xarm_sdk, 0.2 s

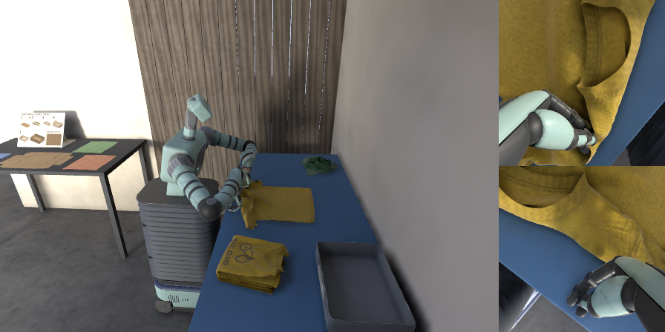R 307 -171 24, -70 8 -71, 71 -7 -70, 0, tips 12 49 100, 19 40 103, 3 37 100. L 331 55 22, -70 8 -71, -71 7 70, 0, tips 15 -38 105, 18 -44 106, 4 -34 104. Base. Camera 550 -1417 848, -10 90 -42, 100 10 -2
right.set_servo_cartesian([306.5, -171.2, 24.1, -135.2, -0.1, 83.8])
right.set_gripper_position(0)
right.move_thumb(11.5, 48.6, 99.9)
right.move_index(19.2, 39.5, 103.1)
right.move_middle(3.2, 36.6, 100.4)
left.set_servo_cartesian([330.7, 55.4, 22.3, 135.4, 0.4, -96.0])
left.set_gripper_position(0)
left.move_thumb(14.5, -38.0, 104.9)
left.move_index(18.4, -43.8, 106.0)
left.move_middle(3.6, -34.4, 103.6)
base.move(0.0, 0.0, 0.0)

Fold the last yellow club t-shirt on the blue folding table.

right.set_servo_cartesian([306.9, -171.3, 24.2, -135.2, -0.1, 83.8])
right.move_thumb(9.5, 38.6, 102.9)
right.move_index(21.0, 41.6, 104.0)
right.move_middle(2.0, 41.3, 103.3)
left.set_servo_cartesian([331.4, 55.9, 21.9, 135.4, 0.3, -96.0])
left.set_gripper_position(4)
left.move_thumb(18.3, -73.7, 82.0)
left.move_index(14.6, -17.1, 91.1)
left.move_middle(5.4, -25.6, 97.3)
